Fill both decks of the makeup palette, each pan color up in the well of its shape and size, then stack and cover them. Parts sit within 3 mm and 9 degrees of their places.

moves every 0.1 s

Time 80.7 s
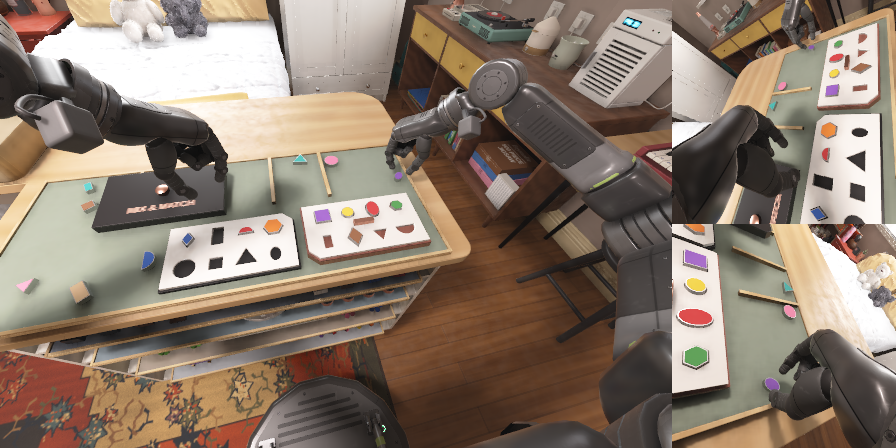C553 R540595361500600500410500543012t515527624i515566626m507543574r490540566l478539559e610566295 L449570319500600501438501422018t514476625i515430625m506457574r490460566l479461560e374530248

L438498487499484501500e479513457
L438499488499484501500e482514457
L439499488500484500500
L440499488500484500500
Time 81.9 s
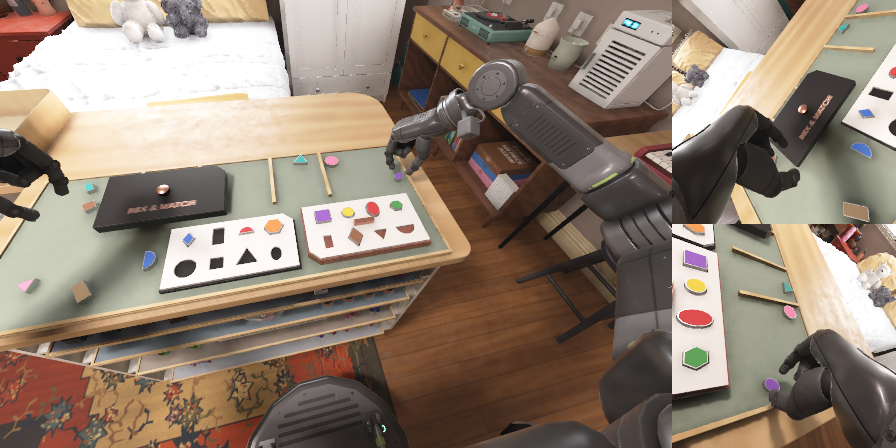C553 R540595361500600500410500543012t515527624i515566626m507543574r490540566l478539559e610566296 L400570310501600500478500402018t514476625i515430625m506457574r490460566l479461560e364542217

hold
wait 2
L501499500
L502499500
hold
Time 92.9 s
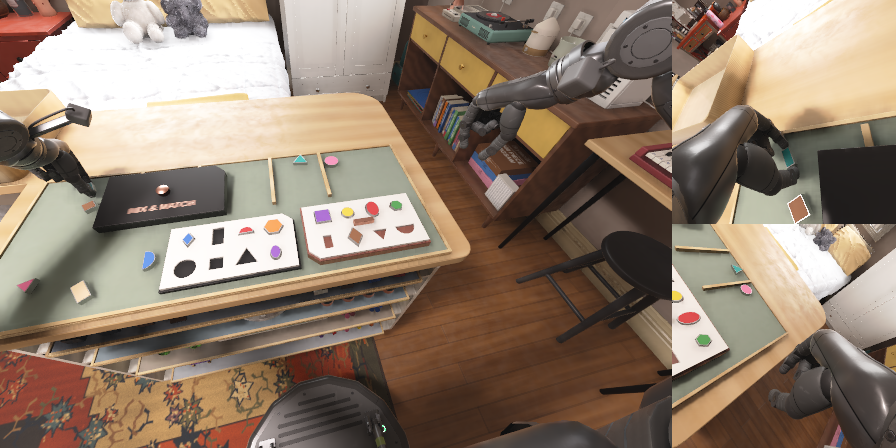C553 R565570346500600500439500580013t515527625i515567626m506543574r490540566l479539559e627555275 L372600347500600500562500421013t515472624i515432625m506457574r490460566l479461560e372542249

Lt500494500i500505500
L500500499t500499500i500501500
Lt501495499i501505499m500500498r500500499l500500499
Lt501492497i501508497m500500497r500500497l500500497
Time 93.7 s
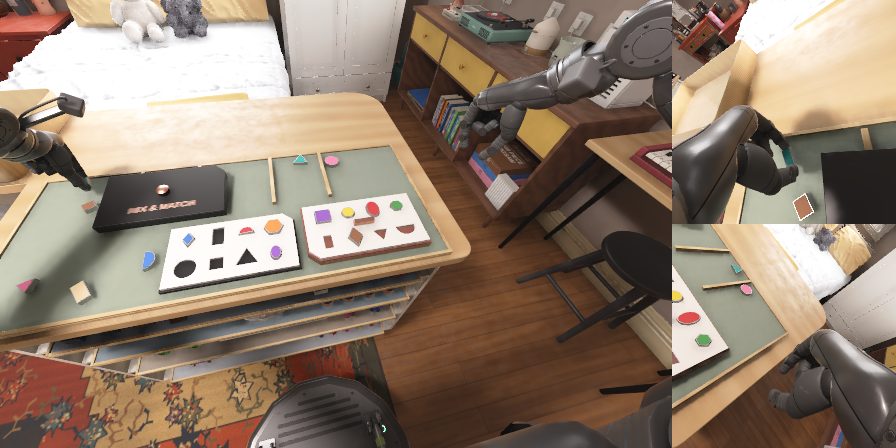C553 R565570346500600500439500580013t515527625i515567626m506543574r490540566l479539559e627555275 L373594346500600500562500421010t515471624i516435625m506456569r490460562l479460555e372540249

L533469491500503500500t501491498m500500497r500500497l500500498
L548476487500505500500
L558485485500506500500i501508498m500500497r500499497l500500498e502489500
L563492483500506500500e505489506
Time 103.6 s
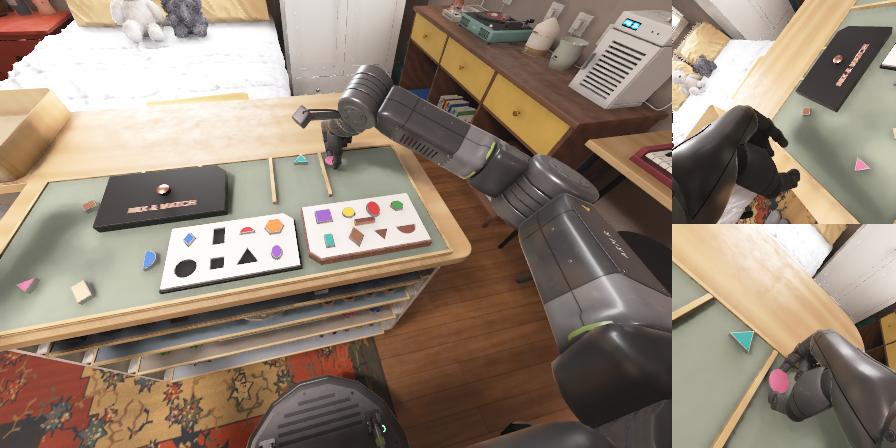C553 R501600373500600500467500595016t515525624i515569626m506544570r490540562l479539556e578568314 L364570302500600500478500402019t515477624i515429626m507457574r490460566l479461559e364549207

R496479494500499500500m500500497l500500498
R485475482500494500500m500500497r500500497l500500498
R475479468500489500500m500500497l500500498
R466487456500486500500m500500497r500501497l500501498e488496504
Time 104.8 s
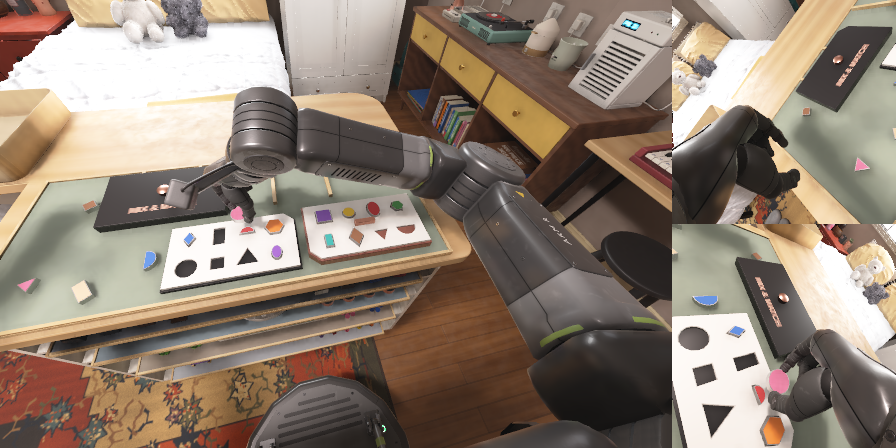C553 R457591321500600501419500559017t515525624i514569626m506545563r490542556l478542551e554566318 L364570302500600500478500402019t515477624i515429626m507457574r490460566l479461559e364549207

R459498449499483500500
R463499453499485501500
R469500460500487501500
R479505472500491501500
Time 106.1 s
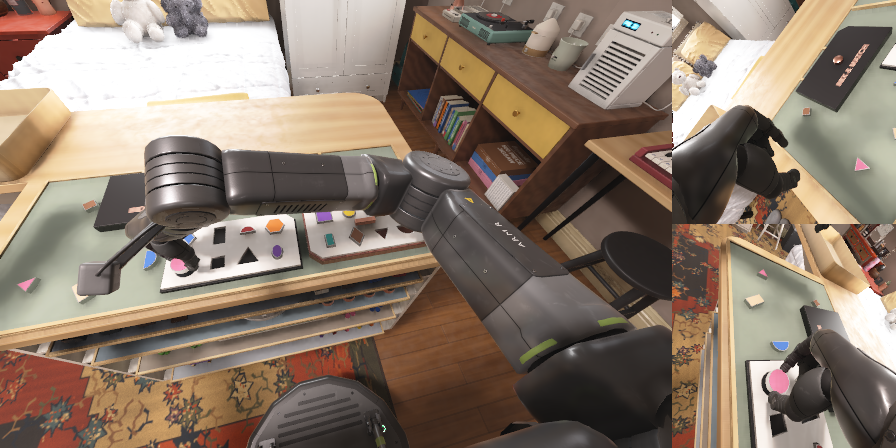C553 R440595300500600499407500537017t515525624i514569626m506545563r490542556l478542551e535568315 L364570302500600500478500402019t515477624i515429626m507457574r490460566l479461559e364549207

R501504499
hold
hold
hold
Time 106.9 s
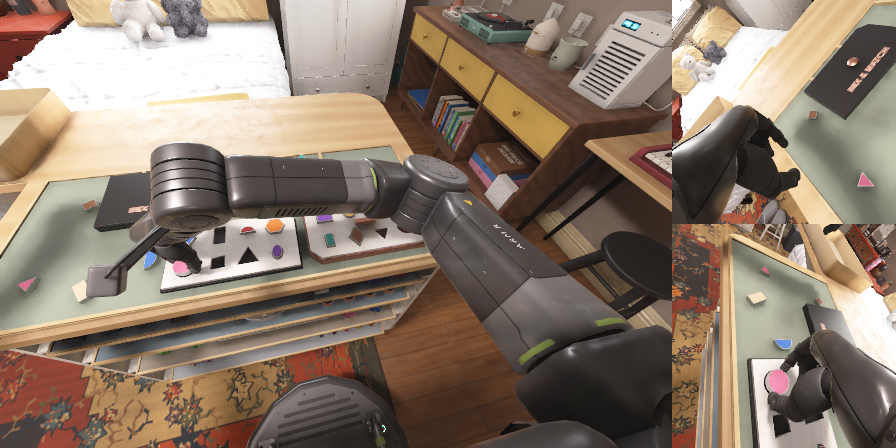C553 R439597300500600499407500536019t516524624i514570626m506545563r490542556l478542551e536569315 L366570307500600500494500400018t515476624i515430626m507457574r490460566l479461559e364548211

Rt500498500i500502500 L519506536500469501500
R501497499t500498500i500503500 L521511539500465501500
R502488499t500497500i500504500 L522519541501464501500
R504477500m500499503r500499502l500499501 L521528540501464501500e509493550
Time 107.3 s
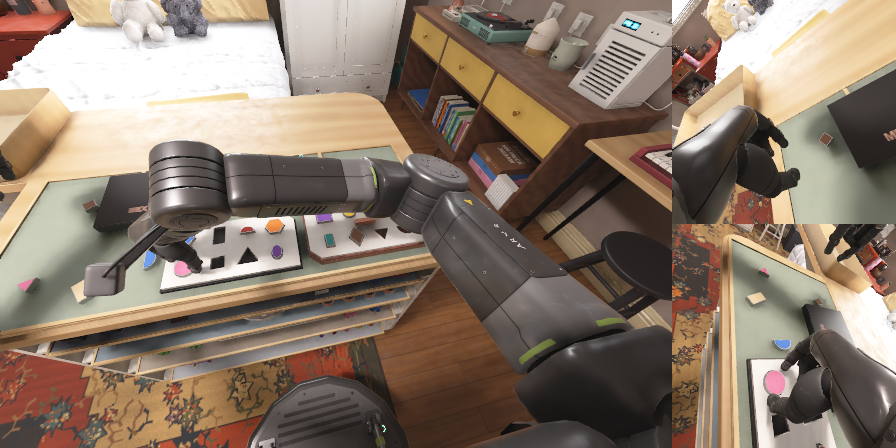C553 R440595300500600499407500536023t515521624i514573626m506545563r490542556l478542551e535568315 L374575323500600499541499409017t515476624i515430626m507457574r490460566l479461559e365545226

R511465502500501500500m500500506r501497503l501498505 L517535533501470500500
R521459506500502500500m500500506r500499506l500499503e511475506 L512537523501478500500
R535458511501503500500i501499500m500500506r500500504l501498503 L508534511500488500500
R548463515501505499500m500499505r500499503l501498503 L504525503500495501500
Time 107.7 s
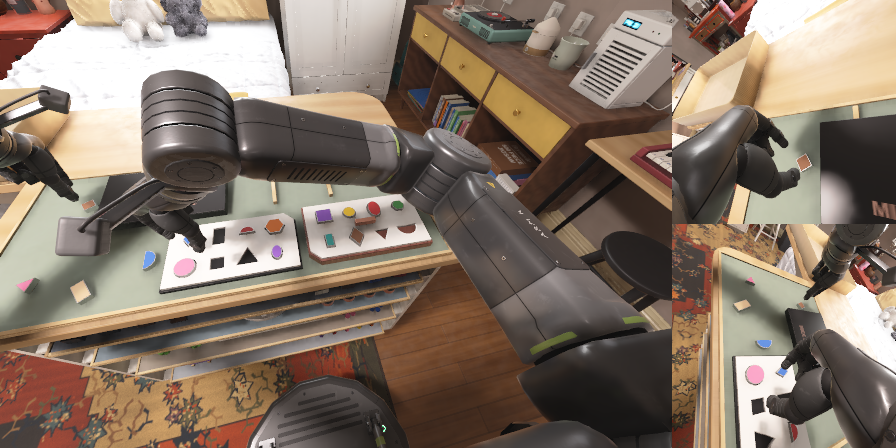C553 R448580303500600499408500539025t515520624i515575626m506544570r490540562l478540555e541559317 L380590333500600500568500427017t515476624i515430626m507457574r490460566l479461559e369545241

R556471518500506499500m500499504r500500502 L502513500
R560478519499506500500r500500502
R563486521499506500500r500500502l500500501
R564492521500506499500r500500502l500500501
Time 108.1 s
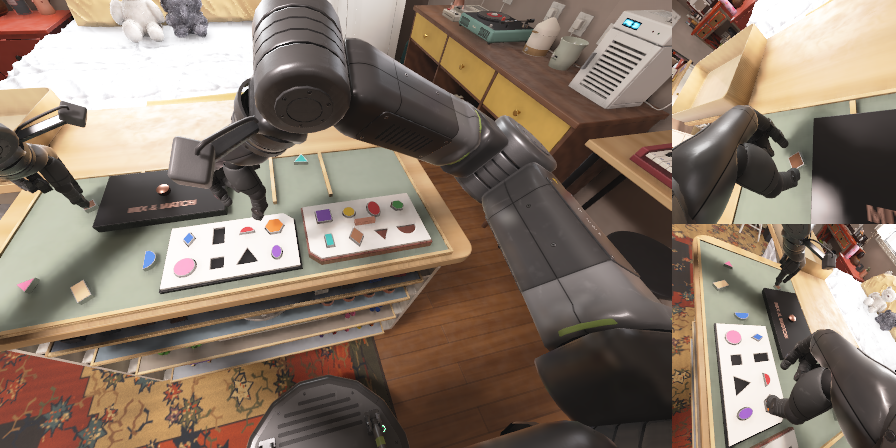C553 R471570311499600499411500547024t515520624i515574626m506543574r490540564l479538558e562557319 L380594334500600500569500428017t515476624i515430626m507457574r490460566l479461559e369547241

R564497521500506499500
R563499520500505499500l500501501
R563500520500506499500e560504479
R563499520500506499500l500501501e558502474
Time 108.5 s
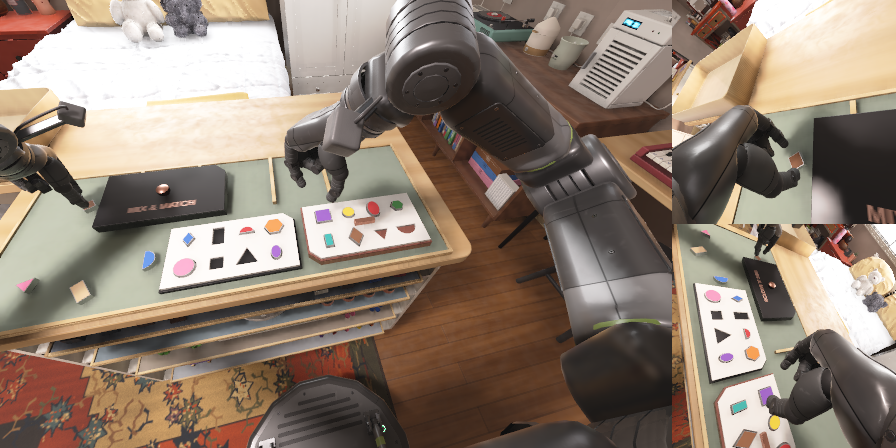C553 R498570319500600500416500554024t515520624i515574626m506543574r490540566l478539559e587560312 L379594334500600500569500428017t515476624i515430626m507457574r490460566l479461559e369547241

R563499521500506500500e555503469
R564499521500506500500
R563500520500506499500
R563499521500506499500
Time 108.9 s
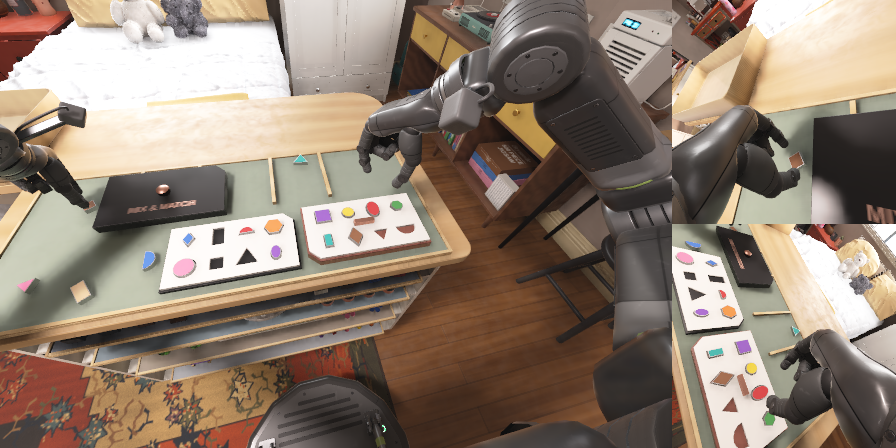C553 R524570328500600500421500561024t515520624i515574626m506543574r490540566l478539560e609561298 L379594334500600500569500428017t515476624i515430626m507457574r490460566l479461560e368547241

R562499521500506500500
R562499521500506500500
R562499520500506499500
R561499520500506499500
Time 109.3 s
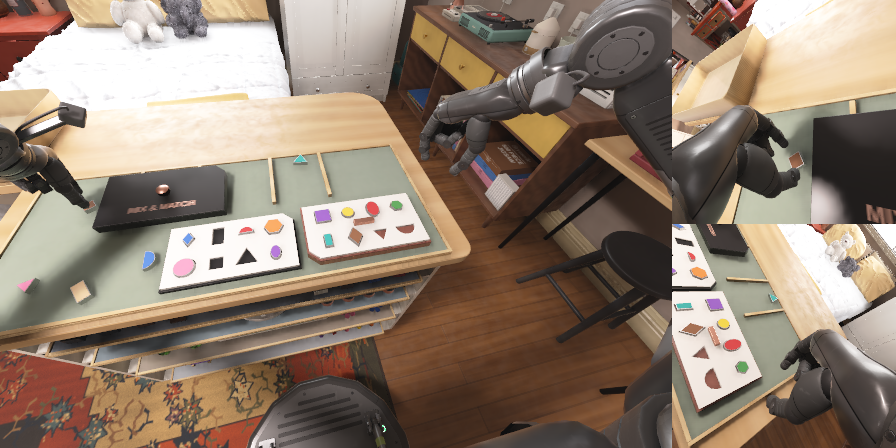C553 R550570337500600500426500568024t515520624i515574626m506543574r490540566l478539560e623559281 L379594334500600500569500428017t515476624i515430626m507457574r490460566l479461559e368547241

R561499520500507500500
R562499520500507500500
R562499520500506500500
R560499520501506499500
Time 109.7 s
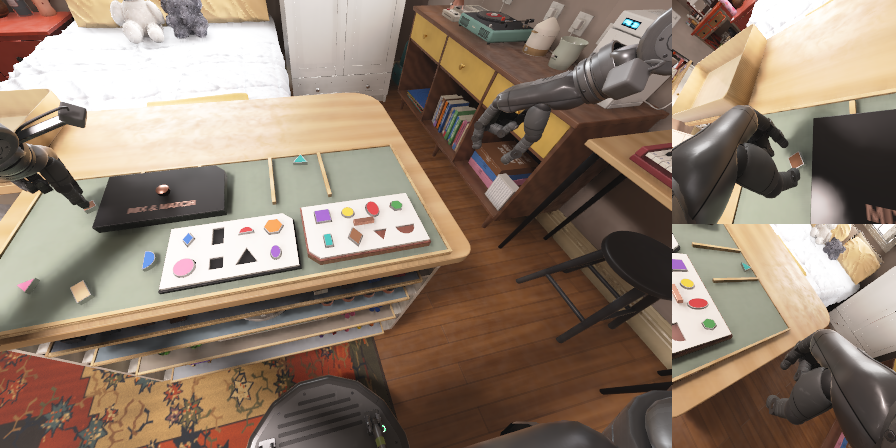C553 R576570346499600499433500574024t515520624i515574626m506543574r490540566l478539560e629556271 L379594334500600500569500428017t515476624i515430626m507457574r490460566l479461559e368547242

R555499518501505499500
R547498515500505499500
R535499510500504500500
R524499507
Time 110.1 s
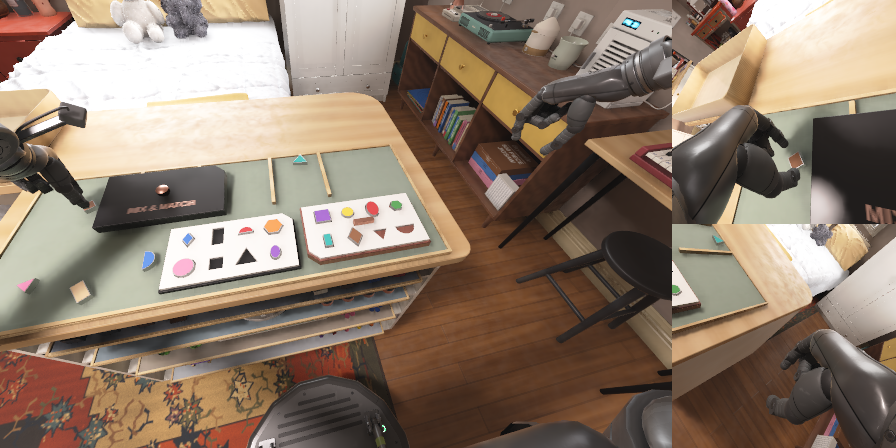C553 R596570353499600499438500579024t515520624i515574626m506543574r490540566l478539560e630555268 L379594334499600500569500428017t515476624i515430626m507457574r490460566l479461560e368547241

R512499503500501499500
hold
hold
R499498499
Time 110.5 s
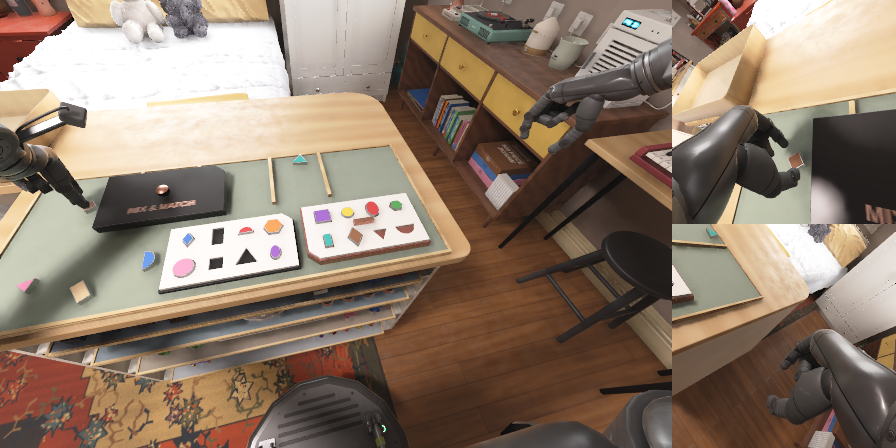C553 R599570354500600499439501579024t515520624i515574626m506543574r490540566l478539560e630555269 L379594334499600500569500428017t515476624i515430626m507457574r490460566l479461559e368547241

hold
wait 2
R498498499 L498500499
hold
hold
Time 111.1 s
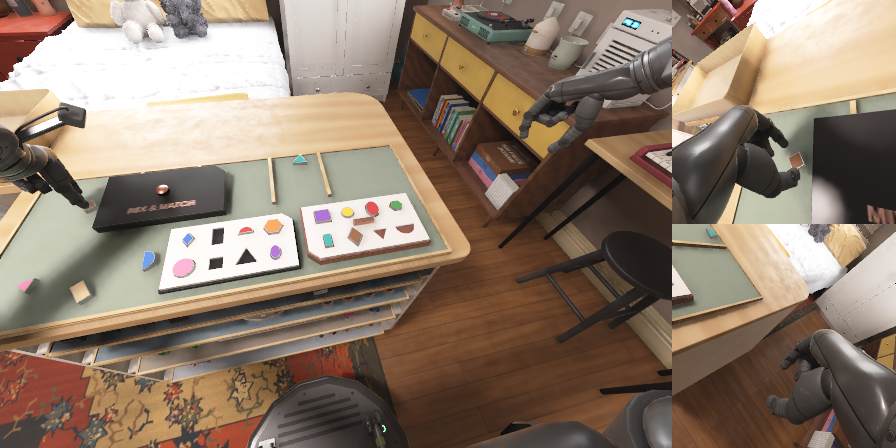C553 R599570354500600499439501579024t515520624i515574626m506543574r490540566l478539560e629555269 L379594334499600500569500428017t515476624i515430626m507457574r490460566l479461559e368547241

hold
L500507498500500499500
L500514498
L500515498
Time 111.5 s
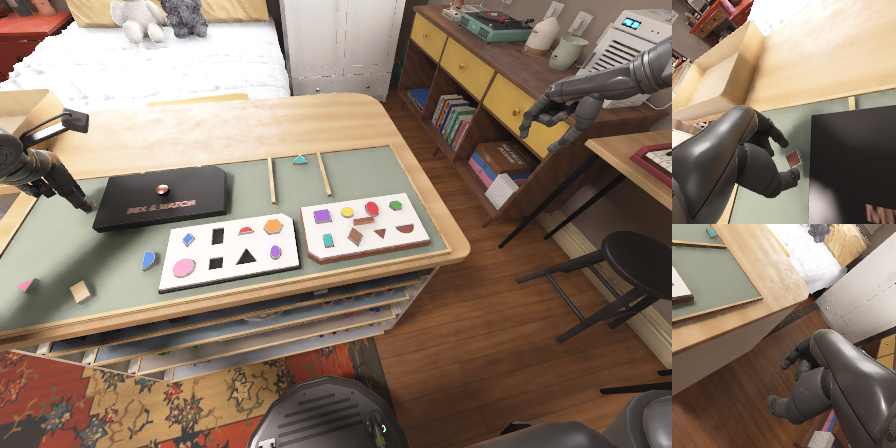C553 R599570354500600499439501579024t515520624i515574626m506543574r490540566l478539560e629555269 L379597334500600500569499428017t515476624i515430626m507457574r490460566l479461560e368548241

L500510499
hold
L500501499
hold
hold
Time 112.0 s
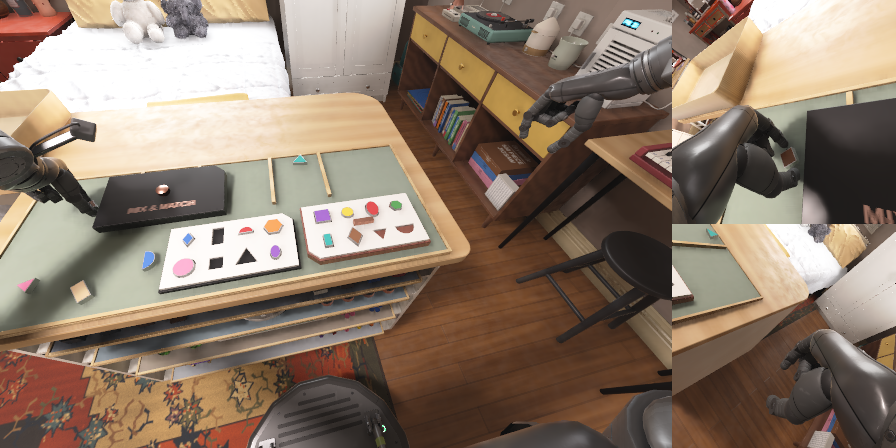C553 R599570354500600499439501579024t515520624i515574626m506543574r490540566l478539560e629555269 L379600334500600500569500428017t515476624i515430626m507457574r490460566l479461559e368549241

L500500499t500496500i500506500
hold
Lt500496500i500507499
Lt500496500i501509499
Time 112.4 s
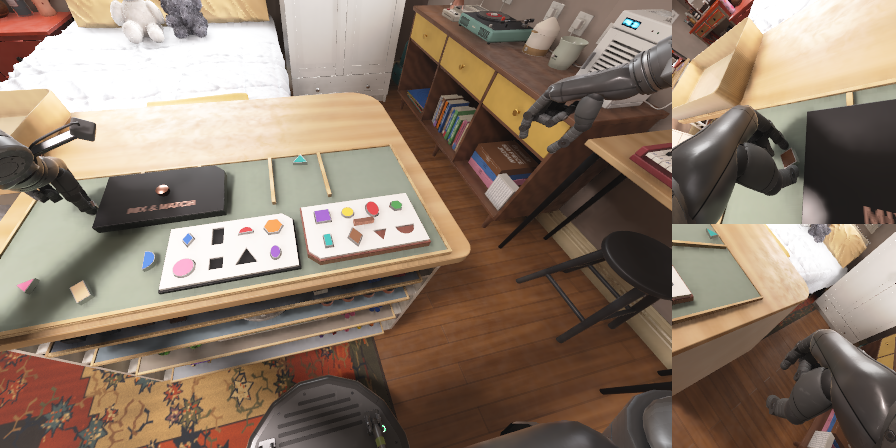C553 R599570354500600499439501579024t515520624i515574626m506543574r490540566l478539560e629555269 L379600334500600500569500428011t515472624i515434626m507457574r490460566l479461559e368549241

Lt500496500
Lt500496500i501506500
Lt500501500i500503499
Lt500497499i501507498r500500499
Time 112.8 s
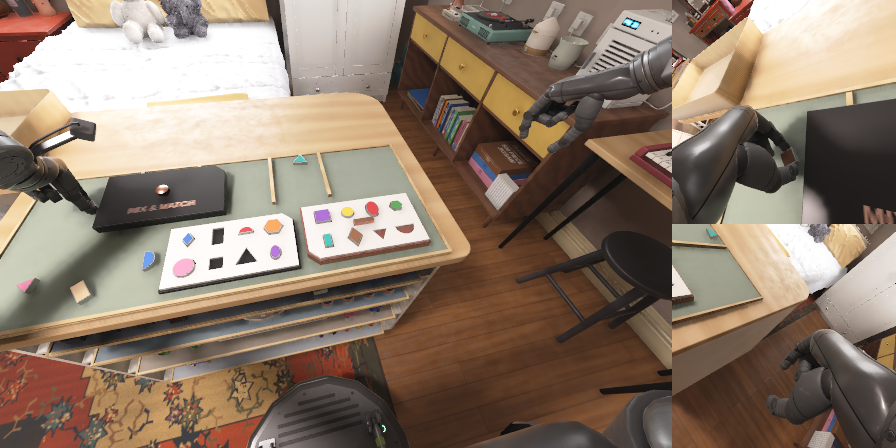C553 R599570354500600499439501579024t515520624i515574626m506543574r490540566l478539560e629555269 L379600334500600500569500428008t515470625i515436626m507457574r490460566l479461560e368549241

Lt501492498i502511497m500500497r500500497l501500497
L500498498
L501488498500501500500t501492498m500500497r500500497
L504477497501504500500t501491498m500500497r500500497l501500498
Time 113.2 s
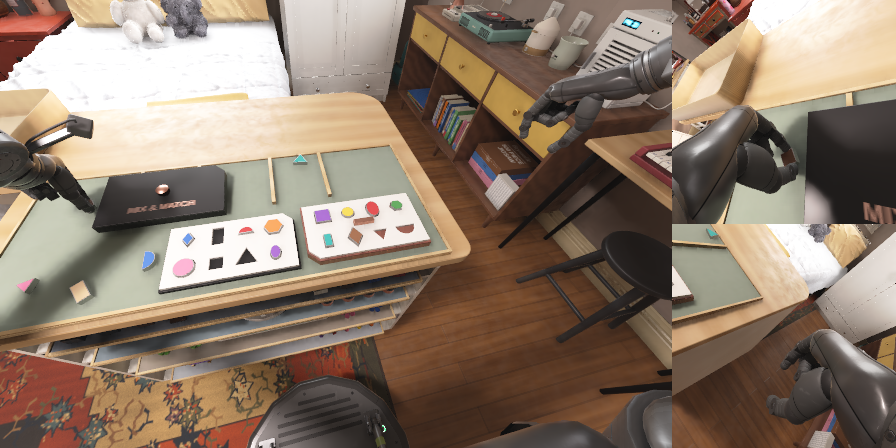C553 R599570354500600499439501579024t515520624i515574626m506543574r490540566l478539560e630555269 L379597333500600500568500427007t515469624i516438626m507457570r490460562l479461557e368549241

L514472493501512500500m500500497l500500498
R500499498 L525473488500521500500m500500497r500500497l500500498
L533478484500528500500m500500497l500500498e496493484
L536485483500532499500m500500497r500499497l500499498
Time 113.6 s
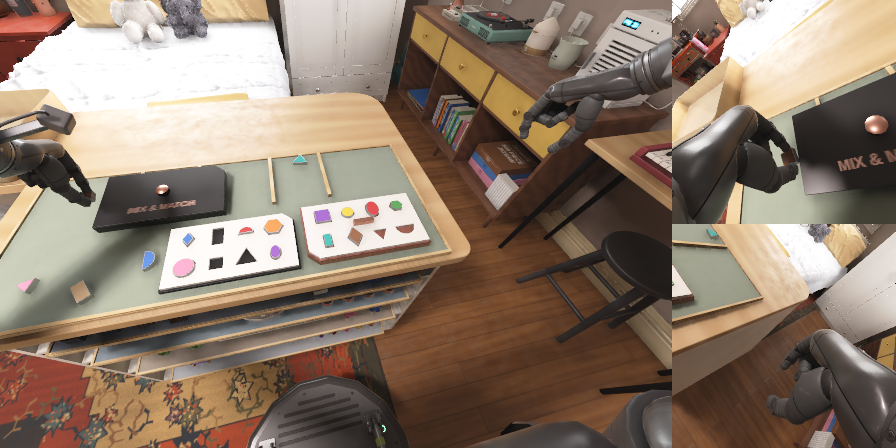C553 R599570354500600499439501579024t515520624i515574626m506543574r490540566l478539560e630555269 L390587329500600500542500409007t515469624i516438626m507457566r490460559l479461554e366546236

L538492483500533499500
L538496483500533500500i500509497m500499497r500499498l500499498
L538498482500533500500
L539499482500533499500
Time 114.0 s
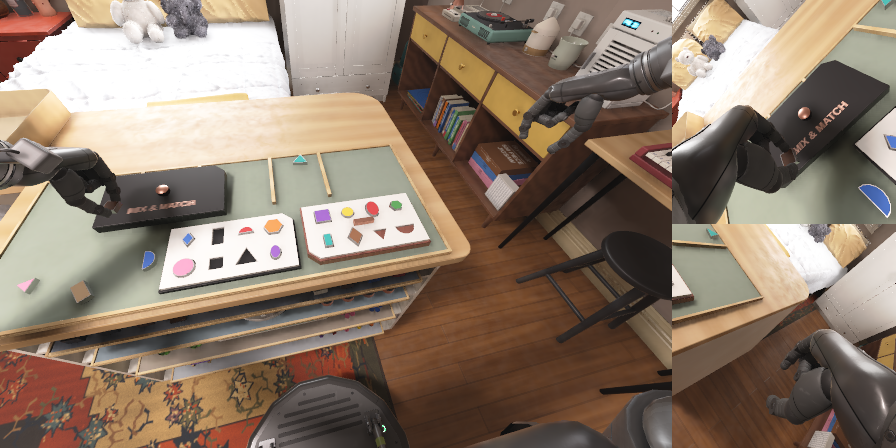C553 R599570354500600499439501579024t515520624i515574626m506543574r490540566l478539560e630555269 L407586322499600500495500400007t515469624i515438625m507456563r490459557l479459552e365547230

L539499482500533499500m500499499r499499499l500499499
L539499482500534499500e500498500
L539499483500534499500
L538499483500533499500
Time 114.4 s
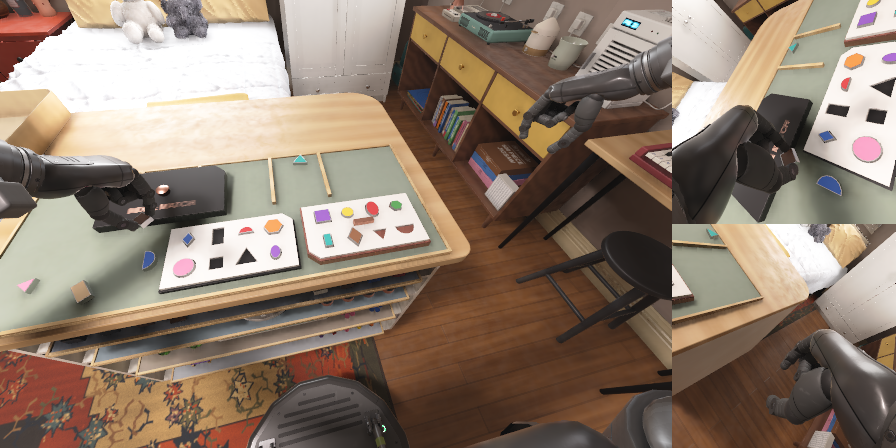C553 R599570354500600499439501579024t515520624i515574626m506543574r490540566l478539560e629555269 L423586315500600501449500414008t515469624i515438625m507455562r490458556l478458551e365547230

L539500482499533500500
L539500482499533500500
L538500483500533499500
L537502483500533499500
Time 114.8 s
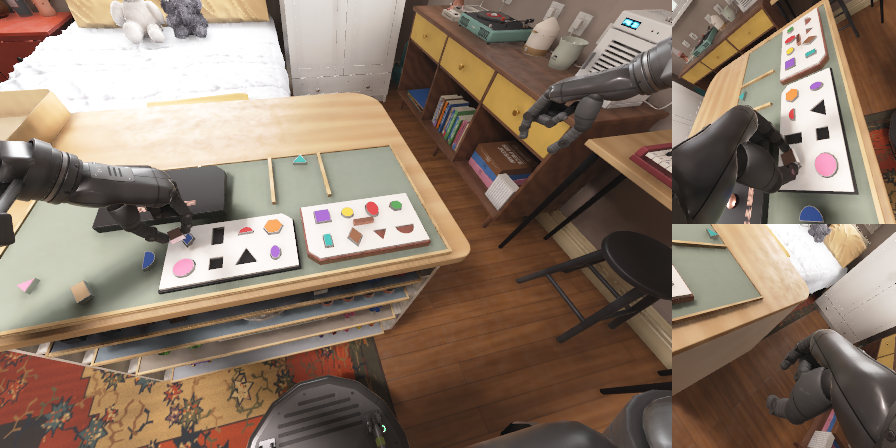C553 R599570354500600499439501579024t515520624i515574626m506543574r490540566l478539560e629555269 L439586307500600500415500448008t515469624i515438625m507455562r490458556l478458551e367547238

L535506484500530499500e508501524
L529510486500526500500
L519515490500518500500
L511518494499510499500
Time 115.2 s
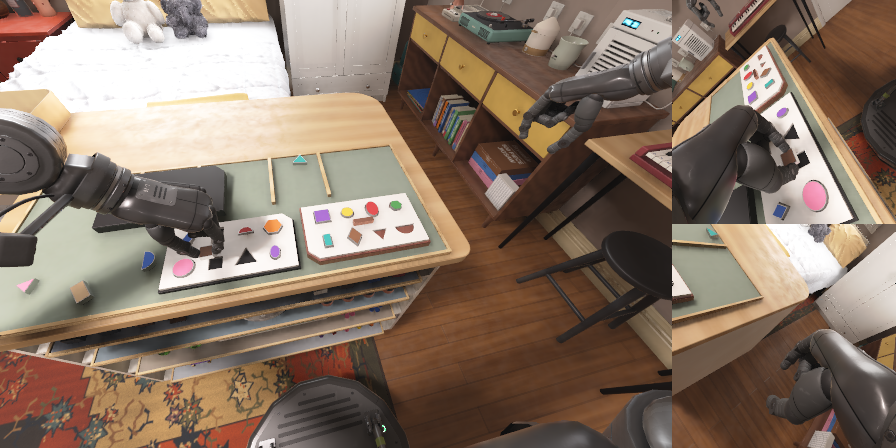C553 R599570354500600499439501579024t515520624i515574626m506543574r490540566l478539560e629555269 L450591303500600500402500478008t515469624i515438625m507455562r490458556l478458551e370549247

L504512497
L500504498
hold
hold
hold
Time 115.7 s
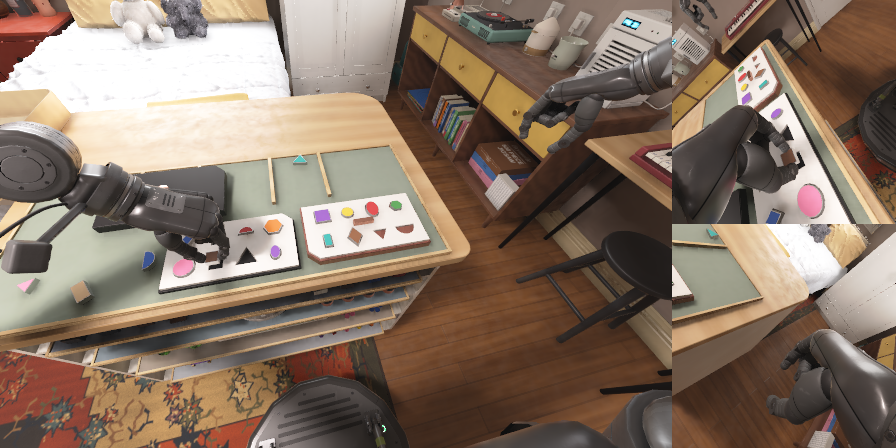C553 R599570354500600499439501579024t515520624i515574626m506543574r490540566l478539560e629555269 L451594302500600500402500480008t515469624i515438625m507455562r490458556l478458551e370551248

L498503500501500500500
L498506499501500501500
L499507499
L499504499
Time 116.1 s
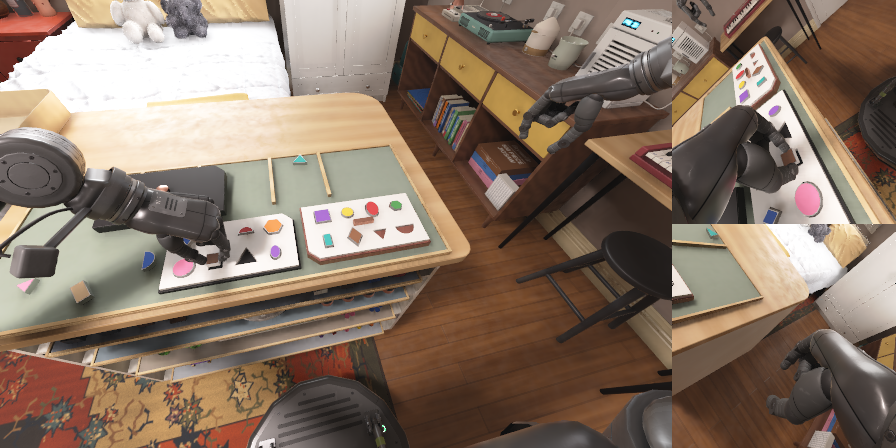C553 R599570354500600499439501579024t515520624i515574626m506543574r490540566l478539560e629555269 L451596302500600500402500479008t515469624i515438625m507455562r490458556l478458551e370551248

L499502499
hold
hold
hold
Lt501496499i501504499
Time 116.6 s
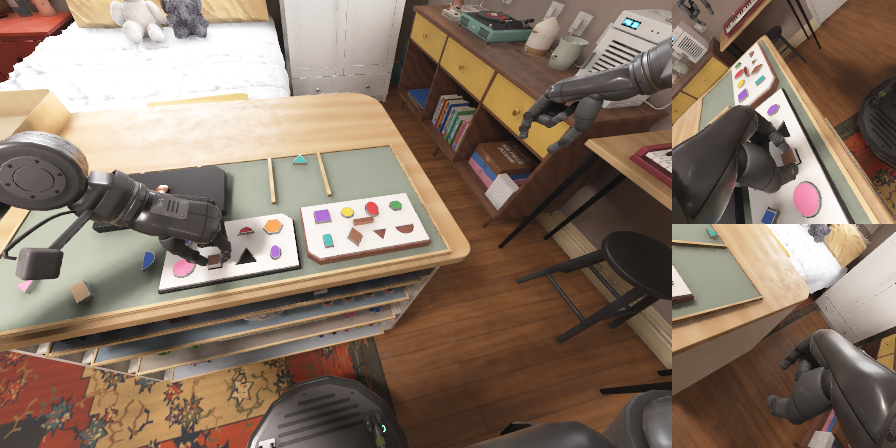C553 R599570354500600499439501579024t515520624i515574626m506543574r490540566l478539560e629555269 L451597302500600500402500479008t515469624i515438625m507455562r490458556l478458551e370552247

L499500499t500501500i500501500
Li500499500
Lt500501500i500498500
Lt500502500i500498500
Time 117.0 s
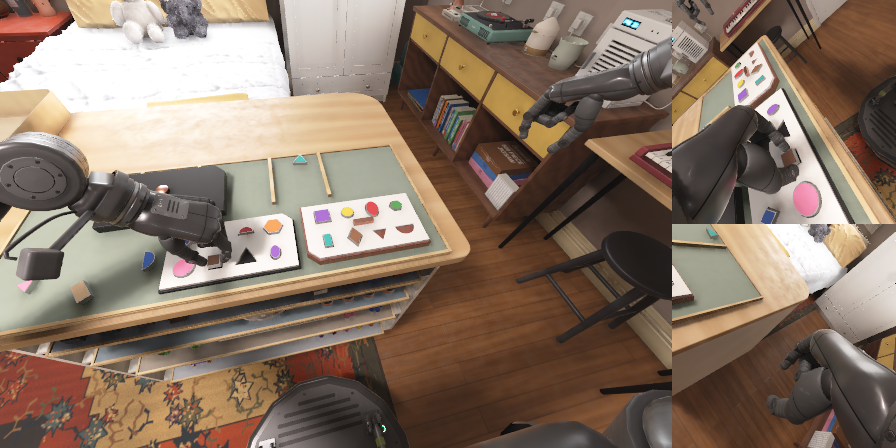C553 R599570354500600499439501579024t515520624i515574626m506543574r490540566l478539560e629555269 L451597303500600500402500479010t515471625i515436626m507455562r490458556l478458551e370552247

L499498499t500503500i500497500
L497490498500499500500t500504500i500496500
L491482496500497500500t500502500m500501502r500501502l500501501
L476484492500492500500m500502507r500501504l500501504
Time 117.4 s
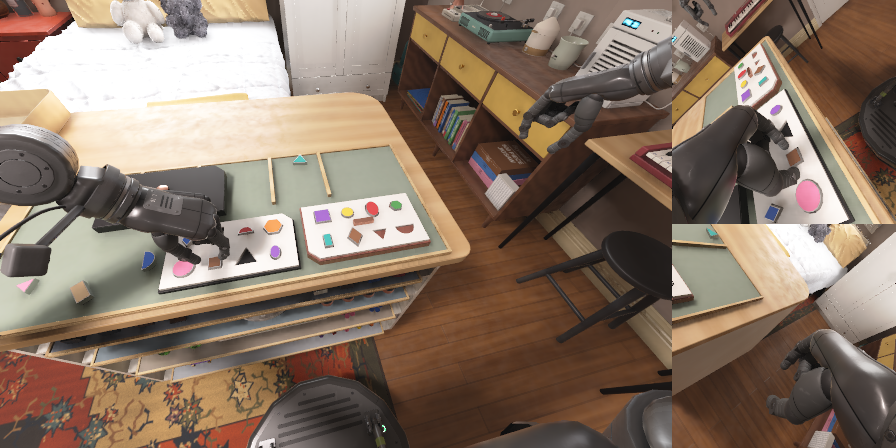C553 R599570354500600499439501579024t515520624i515574626m506543574r490540566l478539560e629555269 L449593302499600500403500478016t515475625i515433626m507455563r490458557l478459551e369551246

L460490488500486500500m500502507l500501503
L446496485500482499500m499501507r500501506l501501505
L439498483500479499500m500500502l500500503
L438499483500479500500m500500502r500500504l500500503
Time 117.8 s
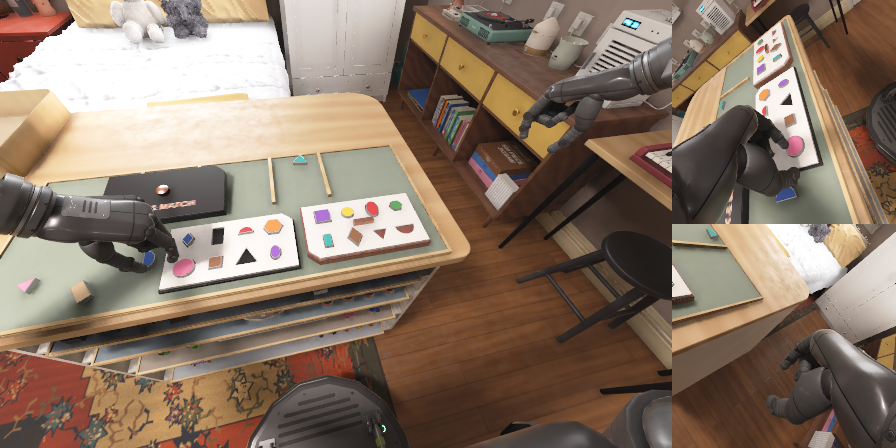C553 R599570354500600499439501579024t515520624i515574626m506543574r490540566l478539560e630555269 L429591297500600500411501455015t515475625i515432626m506457571r490460563l478460557e364551224

L439499484500479501500m500500502r500500502
L445500485500481501500r500500502l501500501
L453501487500483500500m500500502l501500501
L468506491500489500500m500499502
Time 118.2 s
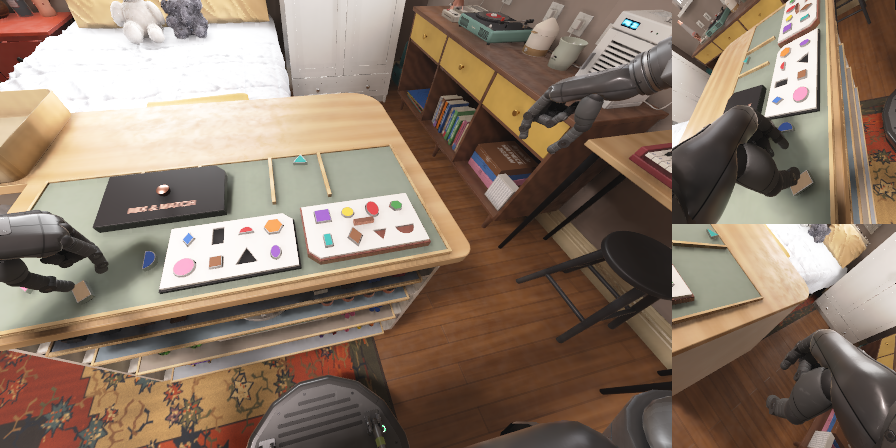C553 R599570354500600499439501579024t515520624i515574626m506543574r490540566l478539560e630555269 L406591291500600501427501431015t515475625i515432626m506457573r490460566l478460558e364552203

L481511495500494500500l500501501
L492509498
L498503499500499501500
hold
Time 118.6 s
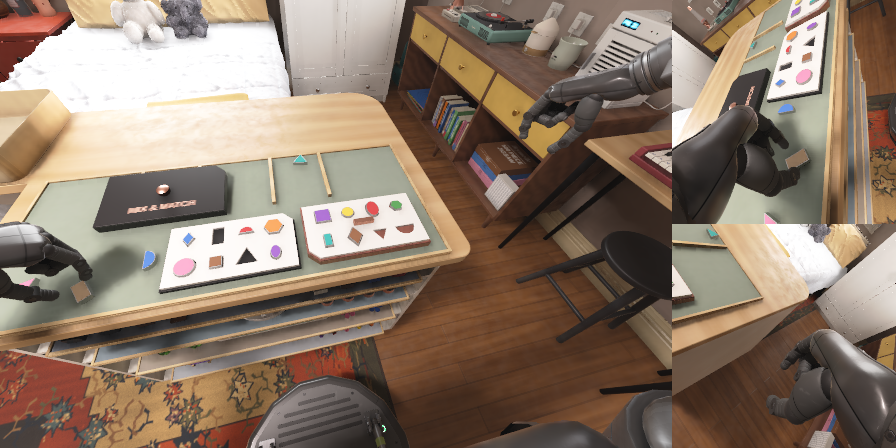C553 R599570354500600499439501579024t515520624i515574626m506543574r490540566l478539560e630555269 L401595290500600501431501427015t515475625i515432626m507456574r490460566l478461559e364552199

hold
hold
L500506500499500500500t500501500i500499500
L500513500499500499500
